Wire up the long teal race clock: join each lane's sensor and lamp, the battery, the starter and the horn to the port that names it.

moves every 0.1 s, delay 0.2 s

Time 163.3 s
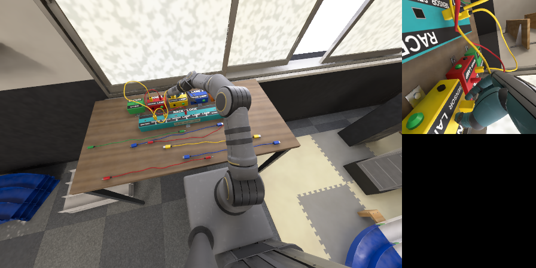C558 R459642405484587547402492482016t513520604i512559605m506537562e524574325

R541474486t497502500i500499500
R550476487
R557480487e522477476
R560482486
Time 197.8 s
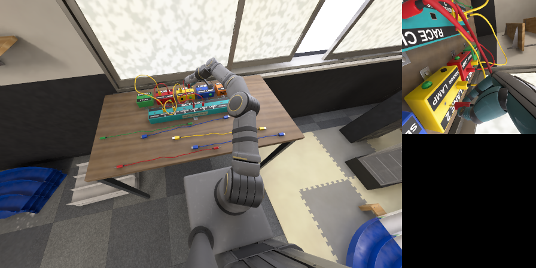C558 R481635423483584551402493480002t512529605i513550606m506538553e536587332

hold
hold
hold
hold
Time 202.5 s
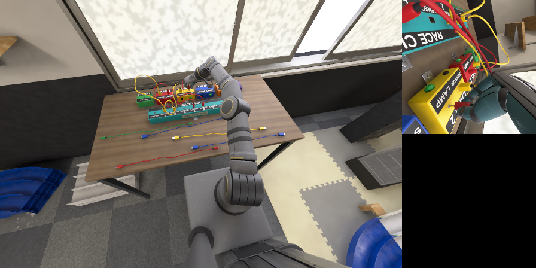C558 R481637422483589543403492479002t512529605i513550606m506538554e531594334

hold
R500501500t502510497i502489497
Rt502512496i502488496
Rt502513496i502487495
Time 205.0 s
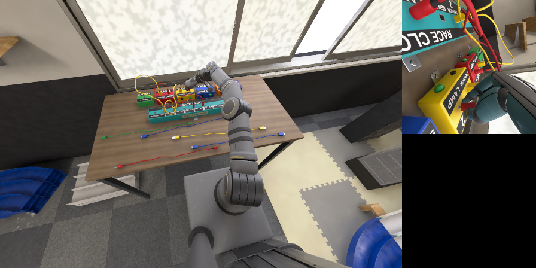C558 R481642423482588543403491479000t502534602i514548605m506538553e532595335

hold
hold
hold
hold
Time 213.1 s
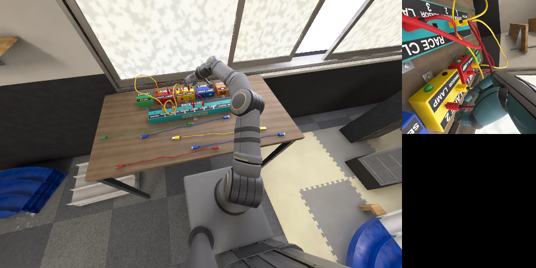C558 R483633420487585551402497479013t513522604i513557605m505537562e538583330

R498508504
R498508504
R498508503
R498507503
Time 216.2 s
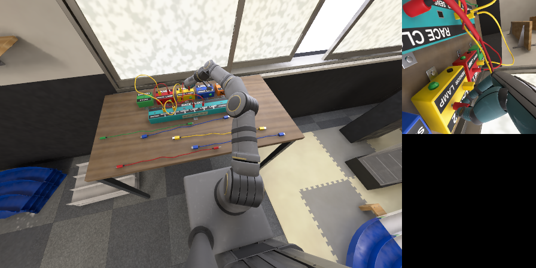C558 R481639422487585551402497480001t512529604i513548606m505536555e535587332

R503514501t505530485
hold
hold
hold
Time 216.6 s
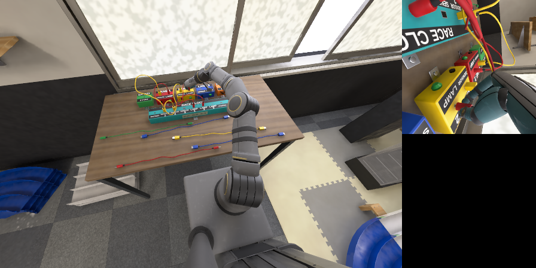C558 R481640422486585552402496480000t508531604i514548606m505537553e536588333

hold
R501505502t508526488i505471484
R501500500500500500500t507513495i502485493m500500502
R500497501t506497500i500502498m500499506
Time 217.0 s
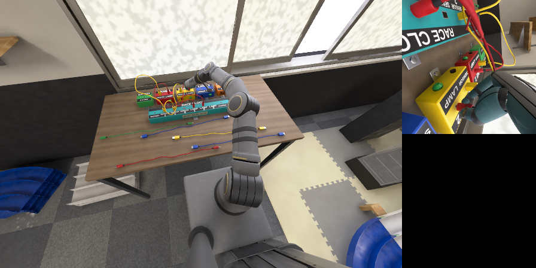C558 R481640422486585552402496480000t507531603i514548606m505537553e536588333

R500495503499499499500t505492501i499509500m500499508
Rt505491501i500509500
R499497501i499508500m500500504
Rt501497500i500503500
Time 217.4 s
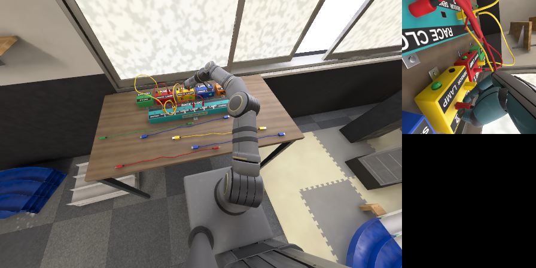C558 R481639422486585551402496480007t512526604i513553605m505536560e536587332

Rt499500500i499500500
Rt499501500i500499500
hold
Ri500499500
R500499500
R500495500m500501500
R500491500501501500500
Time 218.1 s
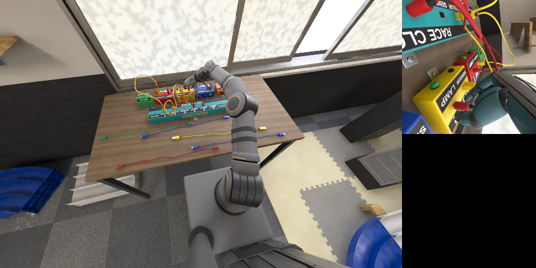C558 R481639422487585551402497479013t513522605i513557605m505536563e535588332

R500487500
R500487500
R500490500
hold
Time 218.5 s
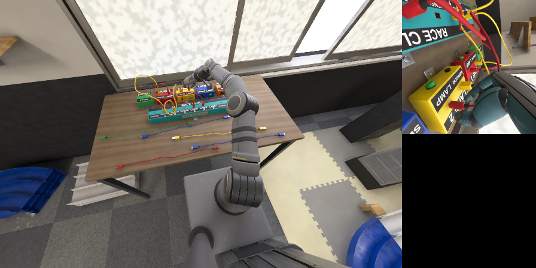C558 R481636422487585551402497480013t513522605i513557605m505537562e535587332

hold
Rt500503500i500497500
Rt500505500i500495500
Rt500505500i500495500
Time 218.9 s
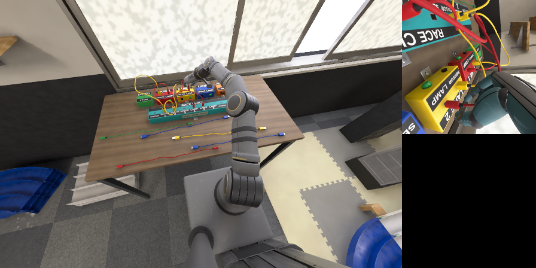C558 R481635422487585551402497480013t513522605i513557605m505537562e535586332

Rt500505500i500494500
Rt500505500i501494500
Rt500504500i501494500
Rt500505500i501494500
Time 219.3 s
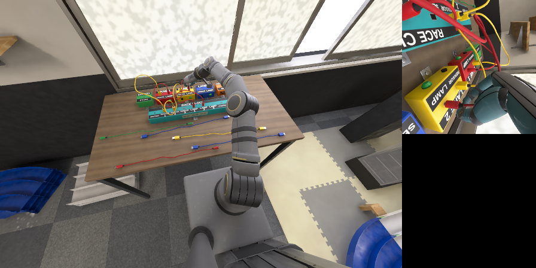C558 R481635422487585551402497480004t513528605i513551606m505537563e535586332

Rt500505500i500499500
Rt500505500i500500499
R500502500t500506498i501490497m500500499
R500505500t501512496i502485495m500500497
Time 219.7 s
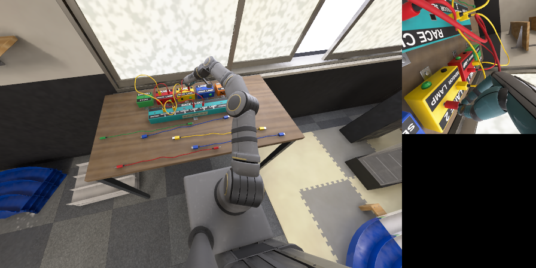C558 R481635422487585551402497480000t513532605i513547607m505537562e535586332

R501507500t502517494i504481493
R501508500t502517494m500500497
R501510501m500500497
R501511502t504514495i502487495
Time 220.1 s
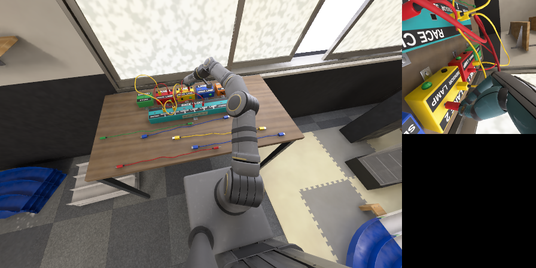C558 R481635422487585552402497480000t511532605i514544606m505537560e535586332

R501513502t503510497i501492497m500500497
R501515502
hold
Rm500500501
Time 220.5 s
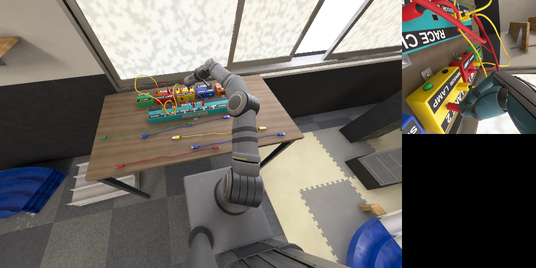C558 R481636422486584552402496480000t510533605i515540604m505537556e535586333

hold
hold
hold
R502504501t504508498i501494498m500500501
R502495498500500500500t504501499i500503500m500500503
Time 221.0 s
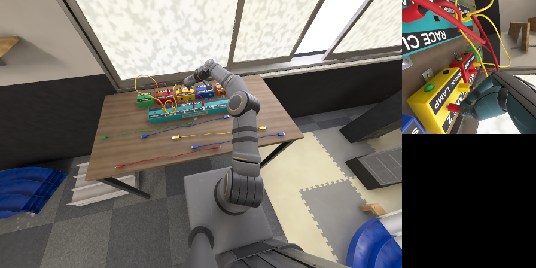C558 R481636422486584552402496480000t509533605i514540605m505537557e536586333

R502491497t504492500i499512501m500500505
R501489496t503489500i498516501
Rm500500503
Rm500500502
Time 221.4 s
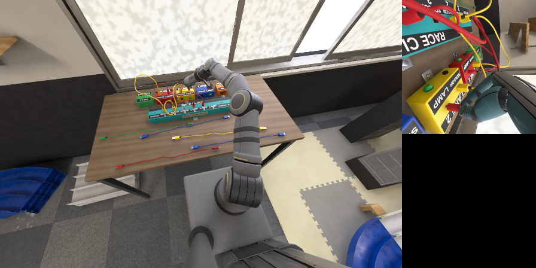C558 R481634420486584552402496480000t512530604i514546606m505537560e537584330

hold
Rm500500501
hold
hold
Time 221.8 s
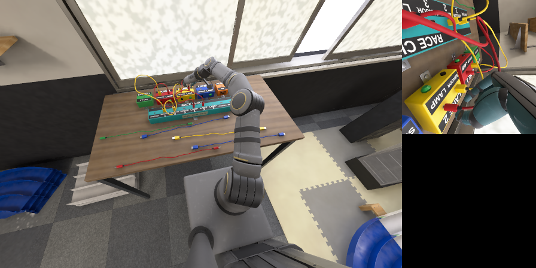C558 R481633420486584552402496480012t512522605i513557606m505537563e538582330

hold
R501500500
R501501501
R501503502
R500506502
R500508502499500500500m500499499
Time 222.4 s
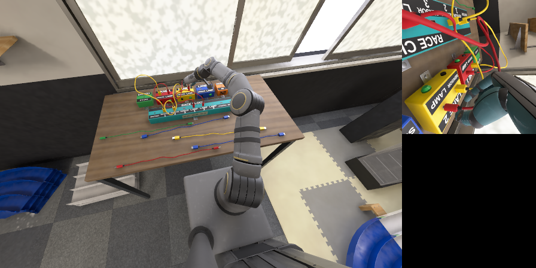C558 R481633420486584552402496480012t512522605i513557606m505537563e538582330

R500509503m500500499
R500509503499500499500
R500509503
R500508503
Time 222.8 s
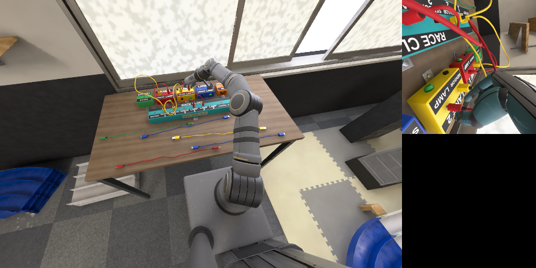C558 R481636421486585552402496480012t512522605i513557606m505536563e537584331

R500507503
R500506502
R500504501
hold
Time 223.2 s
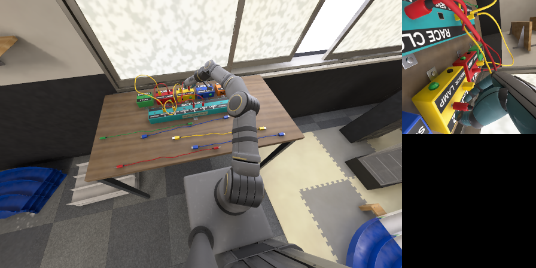C558 R481639422487585551402497480012t512522605i513557606m505537562e536587332

hold
hold
Rt500503500i500495500
R500499501i500495499
Rt501508498i501491497m500500499
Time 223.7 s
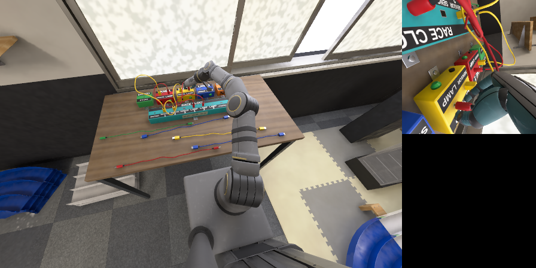C558 R481640422487585551402497480012t512522605i513556606m505537562e536588332

Rt500504500i501494500m499500500
Rt500504500i500502500m500500501
Rt500502500i500498500m500500501
Rt501510497i502490497m500500498
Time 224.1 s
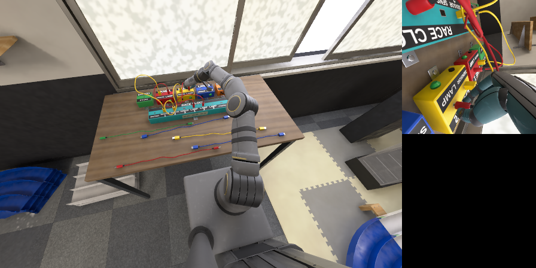C558 R481640422487585551402497480004t513527604i513550606m505537562e535588332

R500500500t501515495i502485495
Ri502485494m500500497
Rm500500497
hold
Rm500500497
hold
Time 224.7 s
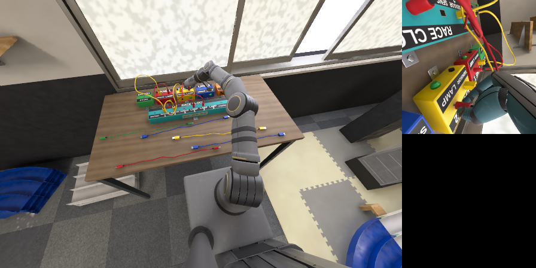C558 R481640422487585551402497480002t513529604i513549605m505537559e535588332

hold
R501503501t503523490i504478490m500500498
R501507501t505533482i507469481m500500498
R501507501t505534481i507468480m500500498
Rm500500498
R501506501
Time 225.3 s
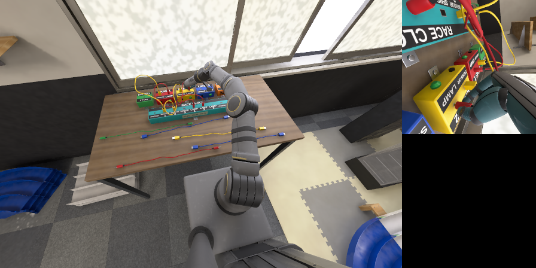C558 R481640423487585551402497480000t512530604i514549605m505537555e535588333

Ri507467480m500501498
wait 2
R501509501
R501511501
hold
R501511502499499499500
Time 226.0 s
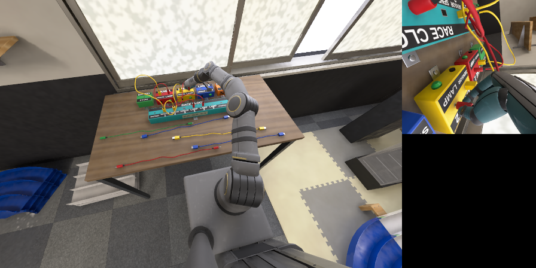C558 R481640423486584552402497480000t512531603i513549605m505538553e536588333

hold
R501510502
hold
R501510502
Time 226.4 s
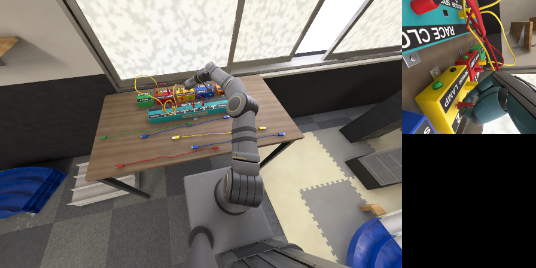C558 R481641423486584552402496480000t510531603i513549605m505538552e536589333

R501512502
R501513502
hold
R501513502
hold
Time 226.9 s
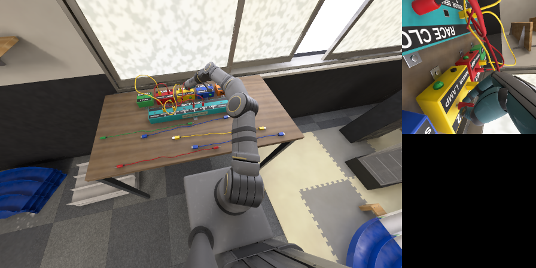C558 R481641423486584552402496480000t509532603i513549605m505538552e536589333

R501512502
hold
hold
hold
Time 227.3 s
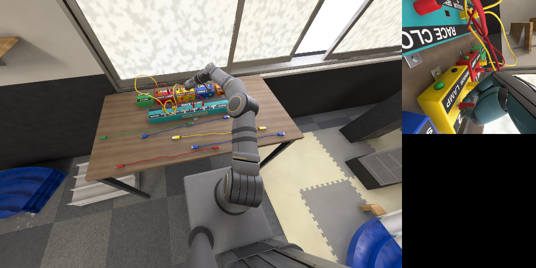C558 R481641423486584552402496480000t508532603i513549605m505538552e536589334

hold
hold
R501513502
R501515501
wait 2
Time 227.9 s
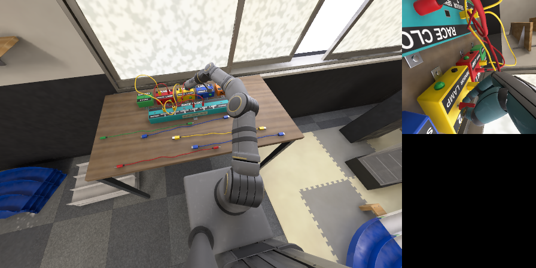C558 R481641423486584552402496480000t507532603i513549605m505538552e536589333

hold
R501512503
hold
R501510504t512531484
